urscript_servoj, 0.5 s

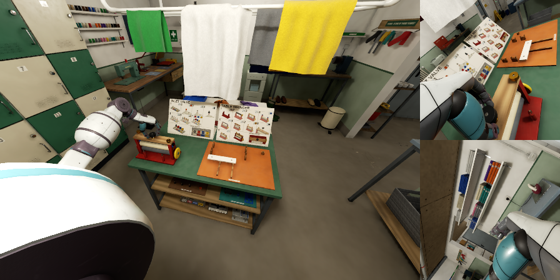R joints -28 20 50 136 53 -12 87, 397 -561 411, 91 39 15, 39 -92 3, 119, tips 21 -14 152, 30 130 154, 6 130 155. L joints 5 57 35 79 77 -79 -47, 491 806 196, 0 2 -100, -95 32 1, 34, tips 21 -31 153, 30 -86 154, 6 -85 154. Torso joints 540. Base. Head 37 39. Camera 134 53 749, 62 47 -63, 61 -79 0
servoj([-0.4965, 0.3487, 0.8664, 2.3690, 0.9187, -0.2039, 1.5167]) # right
rq_move(0) # right
set_thumb([0.021, -0.014, 0.152]) # right
set_index([0.030, 0.130, 0.154]) # right
set_middle([0.006, 0.130, 0.155]) # right
servoj([0.0934, 0.9940, 0.6154, 1.3819, 1.3516, -1.3746, -0.8164]) # left
rq_move(182) # left
set_thumb([0.021, -0.031, 0.153]) # left
set_index([0.030, -0.086, 0.154]) # left
set_middle([0.006, -0.085, 0.154]) # left
set_torso([0.540])
set_base([0.000, 0.000, 0.0000])
set_head([0.6534, 0.6788])

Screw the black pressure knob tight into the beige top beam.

servoj([-0.5019, 0.3488, 0.8682, 2.3698, 0.9216, -0.1996, 1.5168]) # right
servoj([0.2024, 1.0675, 0.4878, 1.2192, 1.5260, -1.5150, -1.1745]) # left
rq_move(178) # left
set_thumb([0.021, -0.030, 0.152]) # left
set_index([0.030, -0.088, 0.154]) # left
set_middle([0.006, -0.086, 0.154]) # left
set_base([0.000, 0.000, 0.0002])
set_head([0.6512, 0.6789])
